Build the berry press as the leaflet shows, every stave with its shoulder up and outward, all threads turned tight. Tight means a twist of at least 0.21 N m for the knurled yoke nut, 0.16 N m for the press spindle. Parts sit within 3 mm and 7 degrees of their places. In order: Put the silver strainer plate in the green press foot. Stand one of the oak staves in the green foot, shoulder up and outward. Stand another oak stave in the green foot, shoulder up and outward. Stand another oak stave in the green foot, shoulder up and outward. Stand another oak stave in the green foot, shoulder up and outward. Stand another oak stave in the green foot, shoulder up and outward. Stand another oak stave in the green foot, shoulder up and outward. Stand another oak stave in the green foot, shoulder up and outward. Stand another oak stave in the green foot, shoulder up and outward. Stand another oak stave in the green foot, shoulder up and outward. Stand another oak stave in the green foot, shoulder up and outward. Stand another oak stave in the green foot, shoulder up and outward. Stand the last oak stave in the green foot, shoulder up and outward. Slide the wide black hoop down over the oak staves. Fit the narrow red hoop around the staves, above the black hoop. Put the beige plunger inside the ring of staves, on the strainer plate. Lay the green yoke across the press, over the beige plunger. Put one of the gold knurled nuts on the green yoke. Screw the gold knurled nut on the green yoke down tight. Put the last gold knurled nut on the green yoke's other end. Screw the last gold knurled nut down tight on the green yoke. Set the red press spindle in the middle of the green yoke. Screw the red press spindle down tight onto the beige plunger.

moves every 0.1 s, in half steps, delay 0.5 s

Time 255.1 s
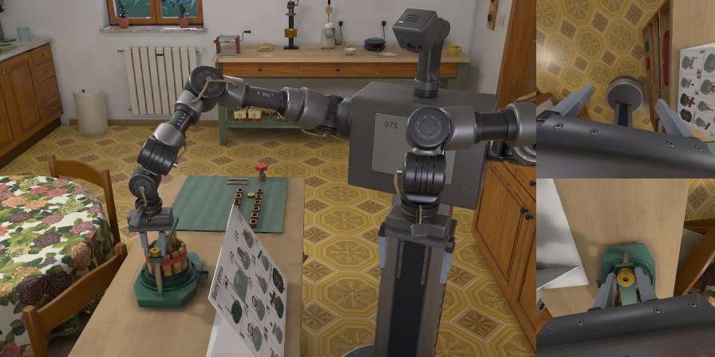C525 R422691542500600500403500474033e458587584 L571651461501600500412501547110e631575466

R500498500499388501500e508490491
R500498500500388500500e501498499
R500500500500390500500e499502501
R500500500500390500500e500500500
R500500500500388500500e500500500
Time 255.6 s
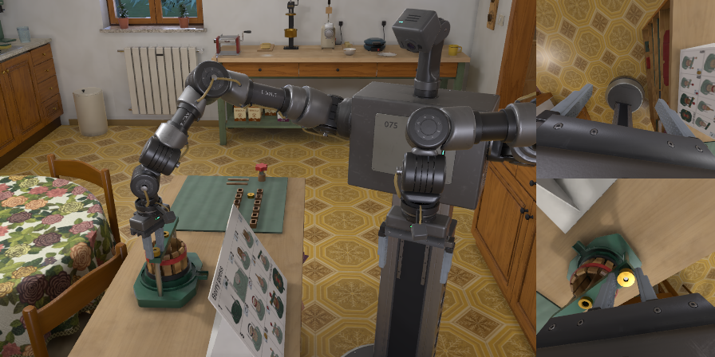C525 R422691542500600500472500404033e461582579 L571651461501600500412501547110e631575466

R500498500500390500500e501498499
R501500501500388500500e500500500
R501500501500388500500e501498501
R500498500499388501500e498500504
R500498500500388500500e500500503
